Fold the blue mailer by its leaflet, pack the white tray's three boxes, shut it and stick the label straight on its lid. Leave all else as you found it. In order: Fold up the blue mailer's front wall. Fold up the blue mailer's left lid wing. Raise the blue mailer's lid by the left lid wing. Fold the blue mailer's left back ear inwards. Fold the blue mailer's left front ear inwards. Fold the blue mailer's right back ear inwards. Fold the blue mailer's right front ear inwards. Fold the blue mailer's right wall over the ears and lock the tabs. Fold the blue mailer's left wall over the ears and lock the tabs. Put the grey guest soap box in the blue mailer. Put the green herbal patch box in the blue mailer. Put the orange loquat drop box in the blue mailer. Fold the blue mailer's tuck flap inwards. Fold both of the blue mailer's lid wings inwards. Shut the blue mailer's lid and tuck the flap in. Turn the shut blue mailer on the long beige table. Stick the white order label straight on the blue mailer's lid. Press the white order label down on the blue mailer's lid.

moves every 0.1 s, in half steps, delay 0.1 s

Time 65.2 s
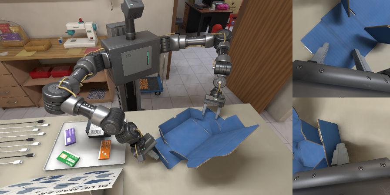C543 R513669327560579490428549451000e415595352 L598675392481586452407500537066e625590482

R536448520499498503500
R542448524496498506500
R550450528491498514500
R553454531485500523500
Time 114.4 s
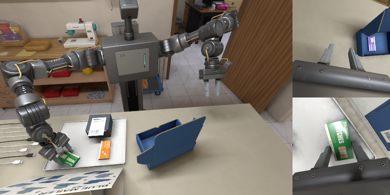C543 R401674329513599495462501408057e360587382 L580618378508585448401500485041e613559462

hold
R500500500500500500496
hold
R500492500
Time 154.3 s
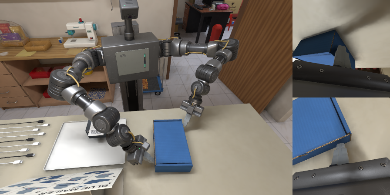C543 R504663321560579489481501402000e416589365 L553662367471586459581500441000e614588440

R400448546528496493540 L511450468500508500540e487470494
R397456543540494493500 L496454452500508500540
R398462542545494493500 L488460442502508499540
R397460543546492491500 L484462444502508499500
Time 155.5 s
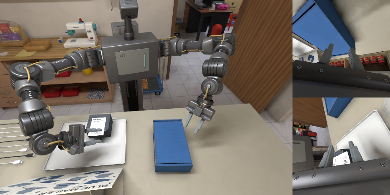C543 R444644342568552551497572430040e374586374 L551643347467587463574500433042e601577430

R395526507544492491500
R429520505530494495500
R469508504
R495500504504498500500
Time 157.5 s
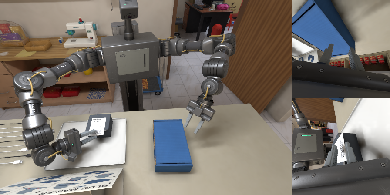C543 R436655351568534565503587451014e372596373 L551643347466587463574500433042e601577429

hold
R500504500
R500492500
R501470502
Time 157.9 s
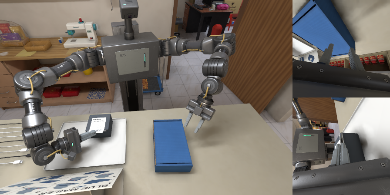C543 R436653352568533565503588452000e372596373 L551643347466587463574500433042e601577429

R500446504
R500434506
R500436511
R499438509
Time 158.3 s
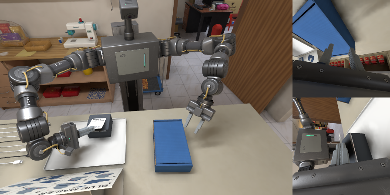C543 R436644352568534565503587451000e369591375 L551643347466587463574500433042e601577429

R498438507
R507442506500502500500
R537460501500516500500
R568480492500532500500e443564520
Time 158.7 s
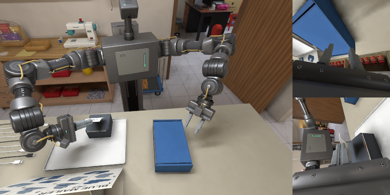C543 R436632354569535564502587450000e366585378 L551643347466587463574500433042e601577429

R590492484500544500500e442584521
R605490478500554500500
R617488475499560498500
R622488476499564498500
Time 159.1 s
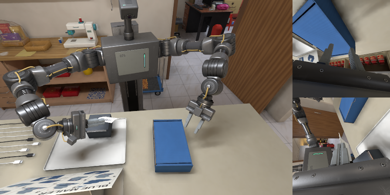C543 R454630351584536541487587452000e358598381 L551643347467587463574500433042e601577430

R622492476499564498500
R622496476499566498500
R620502476499564498500
R620506476499564498500e561510459
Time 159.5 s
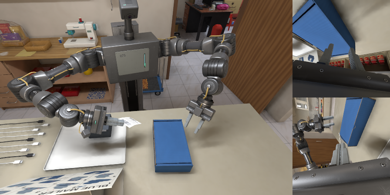C543 R477629347593536504469586460000e358606381 L551643347467587463574500433042e601577429

R615510476500564500500e583504450
R613514477500564500500e606500443
R612518477500562500500e630500442
R610522478499562498500e652494444
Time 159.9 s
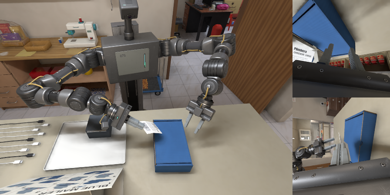C543 R499631342587536466456586476000e373607372 L551643347467587463574500433042e601577429

R609524481500562500500e678488455
R607526482500564500500
R591518486498554501500
R556510495497534499500
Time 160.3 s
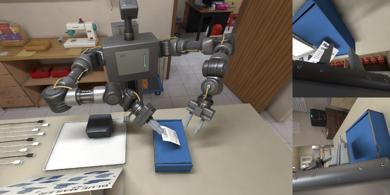C543 R519636338567536435450587496000e404606364 L551643347467587463574500433042e601577430

R519502499498514501500
hold
hold
R499514498
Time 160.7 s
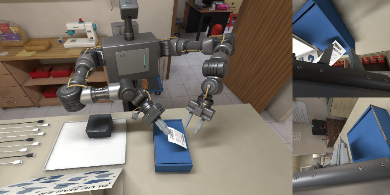C543 R524636338561535428450587500000e420605364 L551643347467587463574500433042e601577430

R499522498
R493528498500502500500
R487522501
R484524502
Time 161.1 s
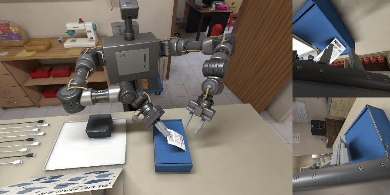C543 R523640337560535428450587500000e419607364 L551643347466587463574500433042e601577430

R481526501
R480530499
R480530499e476508499 L495500498
R483534500 L476504488
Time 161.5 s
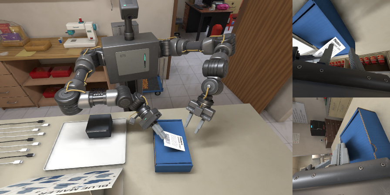C543 R520645337560535428450587500000e415610364 L551643347466587463574500433042e601577430

R486534501 L456506475
R490534502 L442510467e454500460
R494530500 L437512465e450500460
R496522500 L441520470
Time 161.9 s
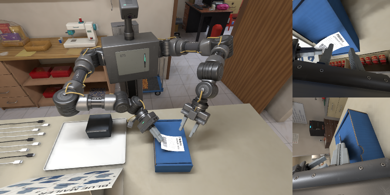C543 R517652337560535428450587500000e412612364 L543645342466587463574500433042e596577425

R498516501 L448528473
L465544482
L481556490
L495550498
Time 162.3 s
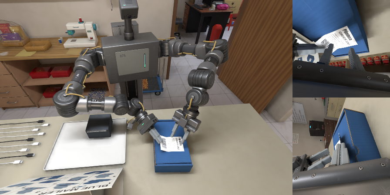C543 R517654337560534428450587500000e411614364 L534651338467587463574500433042e588580418

L500534500
L500518500
R500502500500500500512 L500514500
hold
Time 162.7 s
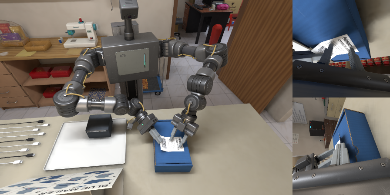C543 R517654337560534428450587500000e411614364 L534656337467586462574499433042e588585416

hold
hold
R499500503
R487494516
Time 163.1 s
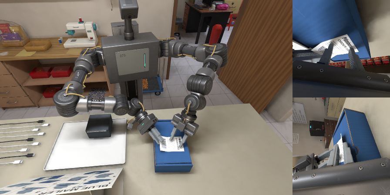C543 R517654337560534428450587500012e411614364 L534657337467586462574499433042e589585416

R474486532
R465480537
R463476538501500502538e485496500 L500510500
R452466532e480482499 L496496500
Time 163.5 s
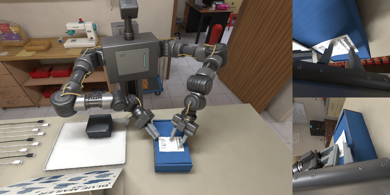C543 R512651344560534428450587500012e408614364 L534657337467586462574499433042e589585416

R437450525500500500500e475456497 L487482501
R426440519e472432500 L457478500503500501500
R419436519e475410503 L432484503
R422436520e475386512 L441500502
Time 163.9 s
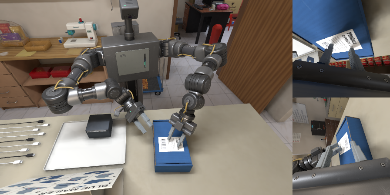C543 R500642349561534428450587500050e403608364 L529654337466587463574500433042e587583416

R427444516e465382520 L468514502
R452462510e475412518 L491520499
L500520500
L500516500
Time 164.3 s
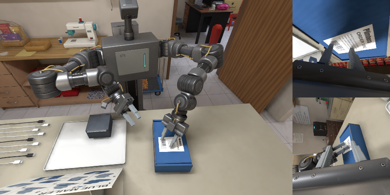C543 R488633352560534428450587500050e397589367 L523656337467587463574500433042e582584413

L500512500
hold
L500508500
R501500497 L500482500
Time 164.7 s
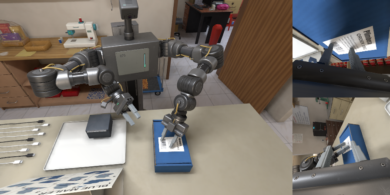C543 R488633352560535428450587500050e398587367 L523657337467586462574499433042e582585413

L503452503503500501518e497464510
L521426515e517448526
L542420535
L554420545
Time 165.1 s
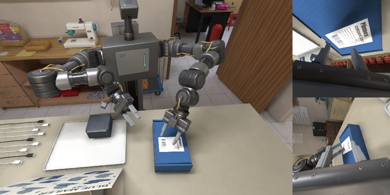C543 R488633351560535428450587500050e398587367 L525648339466587463574500433060e583580415

L557420546
L556424544
L551428542
L533450530
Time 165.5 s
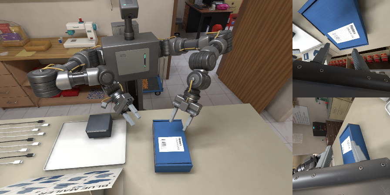C543 R488633351560535428450587500050e398587367 L536633348466586463574500433060e592571425

hold
hold
hold
hold
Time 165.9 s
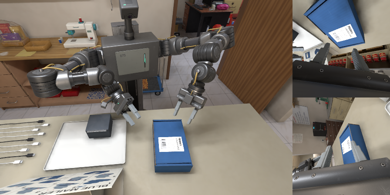C543 R488633351560535428450587500050e398587367 L539628350466587463574500433060e596568429

hold
L501498502
R501496502 L501498502
R501496502
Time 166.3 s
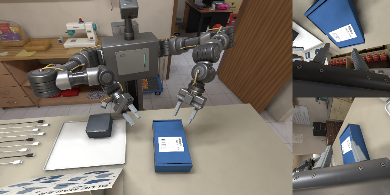C543 R488633351560535428450587500050e398587367 L539628351466587463574500433060e596568429

L501500502
hold
hold
hold
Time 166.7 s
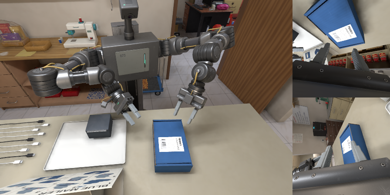C543 R488632352560535428450587500050e398586367 L539628351466587463574500433060e596568429

hold
hold
hold
hold
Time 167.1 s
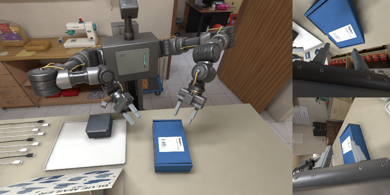C543 R488632352560535428450587500050e398586367 L539628351466587463574500433060e596568429

hold
hold
hold
hold
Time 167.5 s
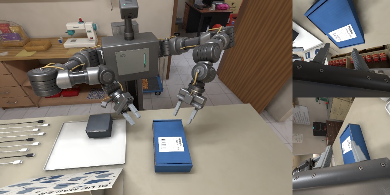C543 R488632352560535428450587500050e398586367 L539628351466587463574500433060e596568429

done
